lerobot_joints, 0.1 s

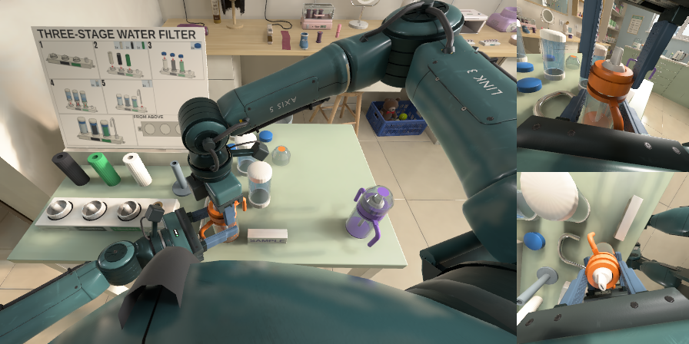R joints 96 21 -105 112 -90 75 165, 364 -33 112, 0 0 -100, -96 -27 0, 56. L joints 32 42 -75 108 138 -12 84, 363 -34 59, 22 -96 -17, -97 -23 2, 57. Torso joints 415. Base. Head -19 50. Camera 102 -25 519, 61 -21 -76, -32 -95 0
{"right_j1.pos": 95.7, "right_j2.pos": 21.4, "right_j3.pos": -105.4, "right_j4.pos": 112.3, "right_j5.pos": -90.0, "right_j6.pos": 75.4, "right_j7.pos": 164.5, "right_grip.pos": 51, "left_j1.pos": 31.7, "left_j2.pos": 42.4, "left_j3.pos": -74.6, "left_j4.pos": 108.5, "left_j5.pos": 137.8, "left_j6.pos": -12.0, "left_j7.pos": 83.6, "left_grip.pos": 52, "t1.pos": 414.7, "forward.pos": 0.0, "left.pos": 0.0, "turn_left.pos": 0.0, "pan.pos": -18.6, "tilt.pos": 49.7}

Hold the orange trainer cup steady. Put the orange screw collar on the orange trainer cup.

{"right_j1.pos": 95.7, "right_j2.pos": 21.4, "right_j3.pos": -105.4, "right_j4.pos": 112.3, "right_j5.pos": -90.0, "right_j6.pos": 75.5, "right_j7.pos": 164.6, "right_grip.pos": 42, "left_j1.pos": 31.8, "left_j2.pos": 42.6, "left_j3.pos": -74.7, "left_j4.pos": 108.7, "left_j5.pos": 137.5, "left_j6.pos": -11.8, "left_j7.pos": 83.4, "left_grip.pos": 43, "t1.pos": 414.7, "forward.pos": 0.0, "left.pos": 0.0, "turn_left.pos": 0.0, "pan.pos": -18.6, "tilt.pos": 49.7}
